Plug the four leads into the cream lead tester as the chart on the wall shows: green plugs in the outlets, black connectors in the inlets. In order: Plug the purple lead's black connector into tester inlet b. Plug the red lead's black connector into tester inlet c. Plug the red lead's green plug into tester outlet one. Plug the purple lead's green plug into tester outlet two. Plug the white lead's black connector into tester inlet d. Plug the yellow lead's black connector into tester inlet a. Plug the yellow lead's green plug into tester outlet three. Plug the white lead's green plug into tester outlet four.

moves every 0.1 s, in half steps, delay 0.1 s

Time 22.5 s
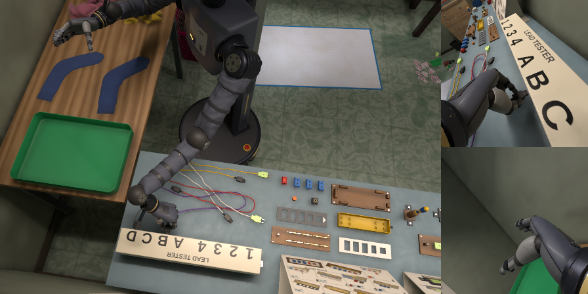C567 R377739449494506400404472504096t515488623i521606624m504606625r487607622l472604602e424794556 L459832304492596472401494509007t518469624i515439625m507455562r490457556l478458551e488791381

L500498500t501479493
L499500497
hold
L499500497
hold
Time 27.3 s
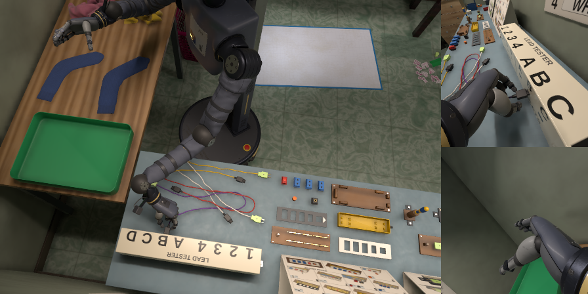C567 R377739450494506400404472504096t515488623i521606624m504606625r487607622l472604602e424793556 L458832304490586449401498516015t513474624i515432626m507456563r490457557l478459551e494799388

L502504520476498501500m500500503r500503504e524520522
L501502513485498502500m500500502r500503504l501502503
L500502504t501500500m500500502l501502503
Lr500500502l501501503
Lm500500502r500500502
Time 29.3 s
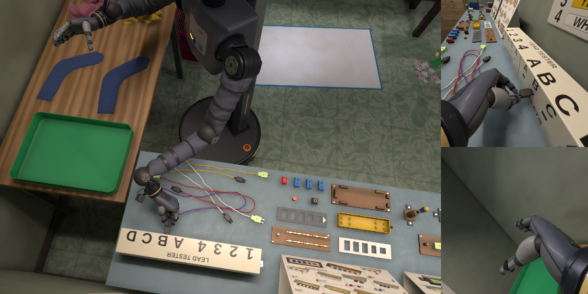C567 R377739450494506400404472504096t515488623i521606624m504606625r487607622l472604602e424793556 L458833307490577437401499514000t515458624i515438626m507456574r490460566l478461560e498803392

Lt502481491i504522491r500500497
Lt502479491i504522491m500500497l501500497
L499498494m500500497r500500497l500500497
L498498492t502480491m500500497r500500497
L497498486498500499500m500500497r500500497l500500498
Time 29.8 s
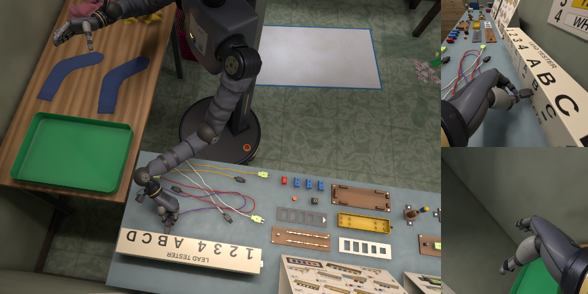C567 R377739450494505400404472504096t515488623i521606624m504606625r487607622l472604602e424793556 L458833307491577437401499514000t515457623i516441625m507456570r490460562l479461556e498803392

L493496481m500500497r500500497l501499498
L491494477
L490494475t505483492i504520492m500500497r500499497l500499498
L490496475t504488496i502515495m500500497
L491496473t503494498i501509497m500500498r499498499
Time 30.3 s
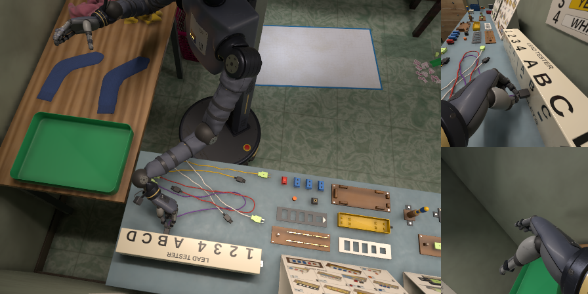C567 R377738450494505400404472505096t515488623i521606624m504606625r487607622l472604602e424793556 L458832305492578437401500513000t513456623i517441625m507456566r491459558l479459553e496801390

Lt502497499i500507498m500500501r499499501l500500501
Li501507498m500501503r500500503l500500502
Lm499501504l500501503
Lr500500502
Lr500500502
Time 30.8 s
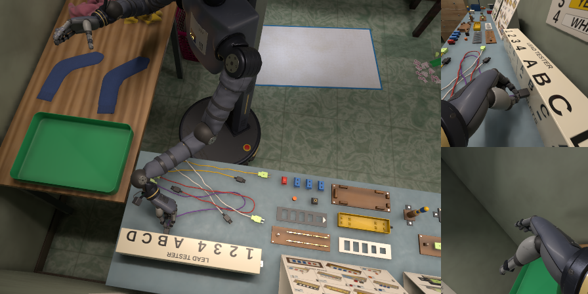C567 R377738451494505400404472505096t515488623i521606624m504606625r487607622l472604602e424793556 L457832305492578438401500513000t514457623i516440625m506457568r490459560l478460555e495800390

Lm500500501
L497498482t502502500i501504499m500500502l501500501
L500498488t501513501i500495500r500500502l501500502
L502500494t501521501i500489500m500501504l500501504
L502498497t500519501i499487500r500500502l500501503
L503484502i499487501m500500502r500500502l500500502
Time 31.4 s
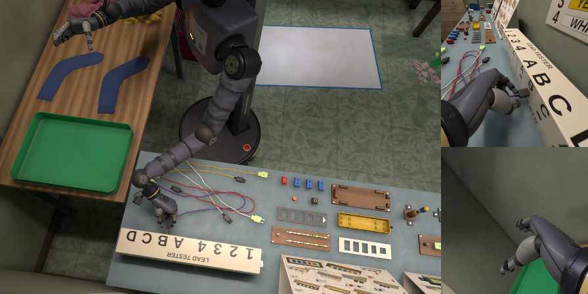C567 R376739450494506400404472504096t515488623i521606624m504606625r487607622l472604602e424793556 L457832304491577437401500514011t515471624i516434625m506457572r490459563l479461558e496801391

L503468514500502500500i500495500m500499502
L504444527500508500500i500499500r500500502
L509430534500516500500i500501500r500501501
L512446536500526500500
L515472533500532500500i500501500e563528516
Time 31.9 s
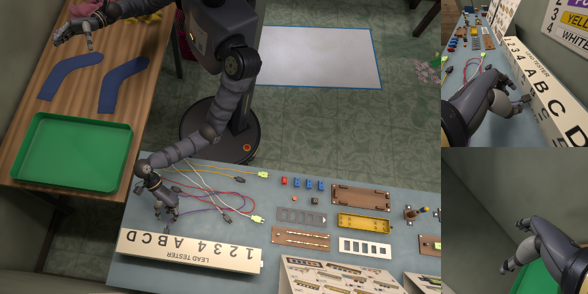C567 R376739450494505400404472504096t515488623i521606624m504606625r487607622l472604602e424793556 L458819310485577438403500522022t515479624i515426625m506457574r490460566l479461560e500804393

L515492529500536500500i500501500
L515498524500536500500
L514502523500536500500
L514502523500536500500
L514502523500536500500
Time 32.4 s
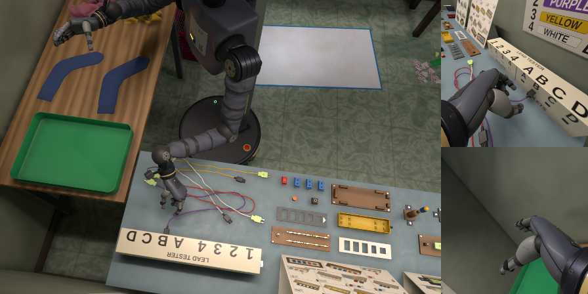C567 R377739450494506400404472504096t515488623i521606624m504606625r487607622l472604602e424793556 L462817318466577446415500553022t515479624i515427625m506457574r490460566l479461560e517810398

L514502523500536500500
L514502523500536500500e577500506
L514502523500536500500e578496505
L514502523500536500500e576492503
L513502525500536500500e574488502
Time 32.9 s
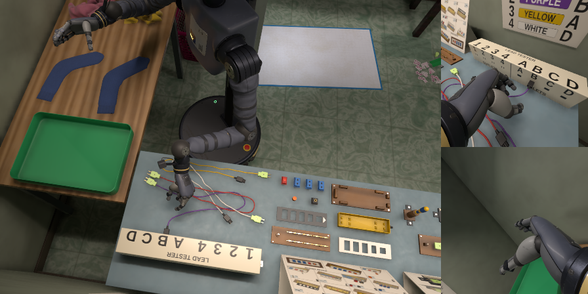C567 R377739450494506400404472504096t515488623i521606624m504606625r487607622l472604602e424793556 L465818325450577460437500578022t515479624i515427625m506457574r490460566l479461560e537811400

L513502525500536500500e575484501
L512502522502536501500e574478500
L512502522502536501500e571474496
L512502522499536502500e571468493
L512504522499536502500e570464490
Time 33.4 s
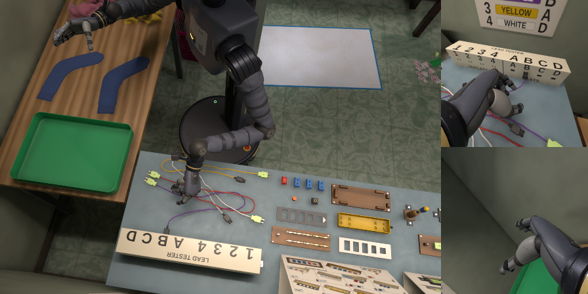C567 R377739450494506400404472504096t515488623i521606624m504606625r487607622l472604602e424793556 L468819332440577479467500594022t515479624i515427625m506457574r490460566l479461560e556806400

L512506522500536500500e567460488
L512508522500536500500e565454484
L512506522502534501500
L512508522502536501500
L511510524500536500500
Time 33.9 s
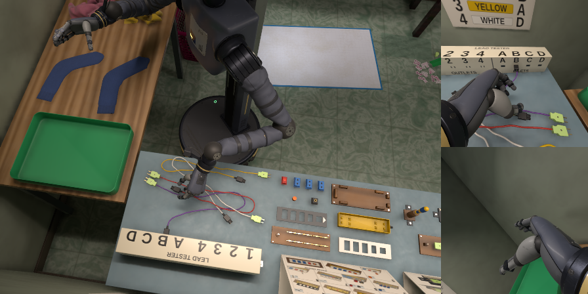C567 R377739450494506400404472504096t515488623i521606624m504606625r487607622l472604602e424793556 L470820338436577500499499600022t515479624i515427625m506457574r490460566l479461560e574795396

L509512523500536500500
L509514523500534500500
L510514521500534500500
L510512518502530501500
L507510512502522501500
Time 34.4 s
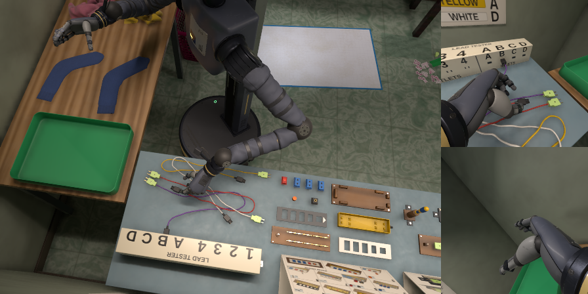C567 R377739450494506400404472504096t515488623i521606624m504606625r487607622l472604602e424793556 L473823345439577520531500595022t515479624i515427625m506457574r490460566l479461560e585779388

L504506509500514500500
L501504506500508500500
hold
hold
hold
